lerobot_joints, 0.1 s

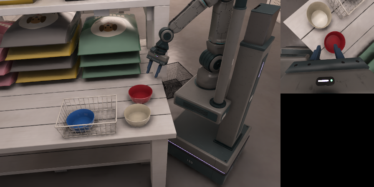R joints -64 -7 -12 137 12 29 122, 269 301 769, 13 37 -92, 97 14 19, 44. Torso joints 236. Camera -380 1130 1441, 53 -59 -61, -76 -65 -4
{"j1.pos": -63.8, "j2.pos": -7.4, "j3.pos": -12.2, "j4.pos": 136.7, "j5.pos": 11.9, "j6.pos": 29.4, "j7.pos": 121.8, "grip.pos": 40, "t1.pos": 236.0}

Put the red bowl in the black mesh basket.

{"j1.pos": -63.7, "j2.pos": -7.7, "j3.pos": -12.1, "j4.pos": 136.4, "j5.pos": 11.6, "j6.pos": 30.0, "j7.pos": 122.2, "grip.pos": 40, "t1.pos": 211.5}
